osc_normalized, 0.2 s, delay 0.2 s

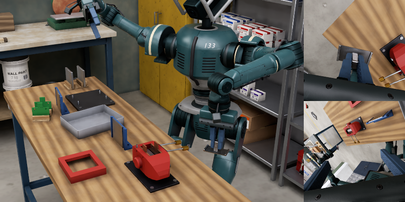R 320 -359 470, 30 63 -72, -58 -47 -66, 110. L 540 280 211, 0 0 -100, 9 -100 0, 13. Base. Camera 1665 719 865, -79 -48 -39, -52 86 0

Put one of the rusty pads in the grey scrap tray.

[0.061, 0.156, -0.054, 0.180, 0.057, 0.059, -1.00, 0.000, 0.000, 0.000, 0.000, 0.000, 0.000, 1.00, 0.000, 0.000, 0.000]
